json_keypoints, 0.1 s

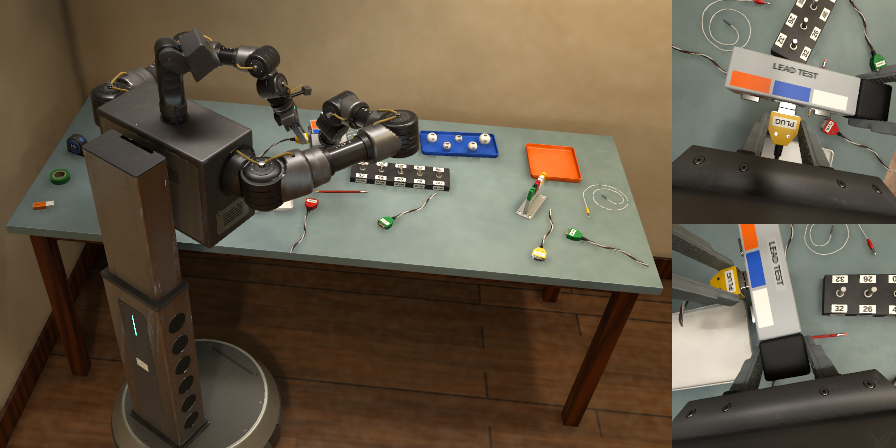R 552 -95 161, 34 34 -88, 71 -71 0, 54. L 586 21 169, 31 -32 -89, -71 -70 0, 39. Base. Camera -967 -1160 1524, 62 42 -66, 59 -81 4
{"right": {"points": [511.7, -135.5, 266.9, 526.0, -69.3, 161.2, 578.2, -121.3, 161.3]}, "left": {"points": [548.4, 59.7, 276.4, 565.2, 0.4, 169.2, 607.2, 41.7, 169.2]}, "base": [0.0, 0.0, 0.000]}

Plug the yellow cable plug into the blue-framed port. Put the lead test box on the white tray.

{"right": {"points": [512.2, -134.9, 267.6, 527.3, -70.6, 162.5, 574.4, -113.6, 162.3]}, "left": {"points": [552.5, 55.3, 277.0, 573.4, -0.6, 170.0, 608.4, 33.8, 170.1]}}
